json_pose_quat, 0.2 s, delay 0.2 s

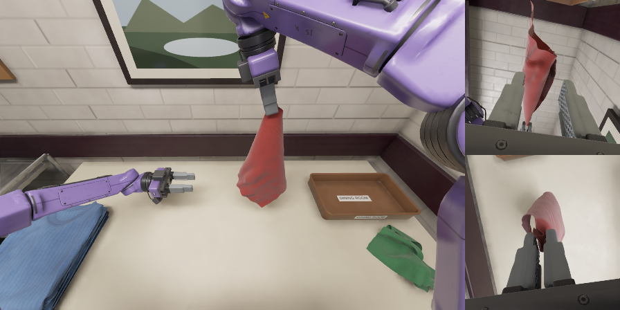R 497 -89 504, 1 -33 -95, -100 -2 -1, 11. L 493 147 223, 2 -100 -3, 100 2 0, 40. Base. Head 0 43. Camera 133 1 688, 73 0 -68, 0 -100 0
{"right": {"position": [0.497, -0.089, 0.504], "rotation": [0.114, 0.703, -0.692, 0.120], "gripper": 0.011}, "left": {"position": [0.493, 0.147, 0.223], "rotation": [0.494, 0.503, 0.513, -0.489], "gripper": 0.040}, "base": [0.000, 0.000, 0.000], "head": [-0.001, 0.750]}

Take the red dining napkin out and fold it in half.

{"right": {"position": [0.497, -0.082, 0.506], "rotation": [-0.027, 0.724, -0.686, 0.067], "gripper": 0.005}}
